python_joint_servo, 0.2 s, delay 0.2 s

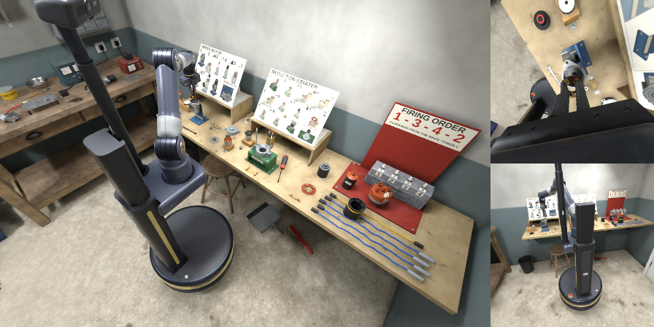R joints -38 41 63 2 73 -43, 484 346 1051, 2 6 -100, 99 -16 1, 15. Torso joints 537. Base. Camera -295 -733 1771, 53 44 -73, 64 -77 0
arm.servo_j([-0.667, 0.712, 1.107, 0.043, 1.267, -0.752])
arm.gripper.move(0.015)
torso.move(0.537)
base.move(0.000, 0.000, 0.000)

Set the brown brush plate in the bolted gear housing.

arm.servo_j([-0.668, 0.735, 1.131, 0.045, 1.218, -0.753])
arm.gripper.move(0.018)
